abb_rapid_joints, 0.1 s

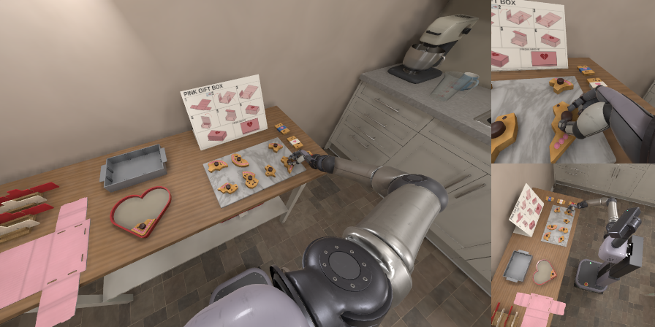R joints 66 85 73 78 20 -17 -56, 487 -444 39, 38 59 -71, 84 -54 0, 11, tips 13 22 104, 13 56 105, 5 36 61, -8 34 55. Torso joints 845. Base. Camera 118 -35 662, 56 -26 -79, -42 -91 0
MoveAbsJ [66.2,85.0,73.4,77.7,20.2,-16.7,-55.6], vmax, fine, tool0;
g_MoveTo 11.5;
Set_thumb [13.0,22.3,104.1];
Set_index [13.1,56.3,104.9];
Set_middle [5.1,36.5,61.5];
Set_ring [-8.4,33.8,55.1];
Set_torso [845.5];
Set_base [0.0,0.0,0.0];

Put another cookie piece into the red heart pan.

MoveAbsJ [65.7,84.8,73.5,77.7,21.2,-16.7,-56.6], vmax, fine, tool0;
g_MoveTo 8.2;
Set_thumb [13.0,24.2,104.3];
Set_index [12.7,53.2,105.4];
Set_middle [5.5,36.6,62.8];
Set_ring [-8.4,33.9,56.1];
Set_base [0.1,-0.1,0.0];
